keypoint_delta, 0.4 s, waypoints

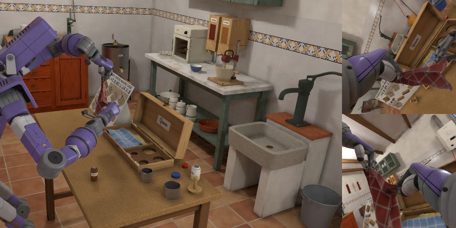R -267 614 1685, -21 13 97, 81 -53 25, 0, tips 15 41 124, 22 49 125, 5 47 126, -13 47 122. L -307 499 1771, -13 91 40, -94 1 -33, 0, tips 11 -43 124, 22 -49 125, 8 -52 128, -13 -47 122. Base. Camera 877, 3 35 93, 100 -8 0

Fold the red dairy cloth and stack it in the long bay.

R511470507476550478479544489t504533484i496480490m500491494r500501500 L493500510499505490507505494t508468484i497519490m497515492r500500500 B500500500
